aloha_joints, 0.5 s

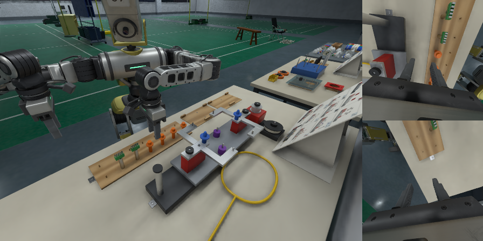R joints 100 80 -76 120 -76 109 -52, 330 -340 224, 0 1 -100, 100 9 0, 50. L joints 95 6 -85 85 -85 96 -3, 418 -45 166, 0 1 -100, -99 -12 0, 40. Torso joints 341. Base. Camera 879 -180 559, -72 38 -58, 47 88 1
[1.659, 0.098, -1.484, 1.480, -1.492, 1.680, -0.057, 0.36, 1.743, 1.392, -1.326, 2.100, -1.321, 1.905, -0.905, 0.45, 0.341, 0.000, 0.000, 0.000]

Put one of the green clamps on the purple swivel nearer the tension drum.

[1.612, -0.103, -1.532, 1.431, -1.535, 1.606, 0.226, 0.36, 1.743, 1.391, -1.326, 2.101, -1.321, 1.905, -0.904, 0.45, 0.342, 0.000, 0.000, 0.000]
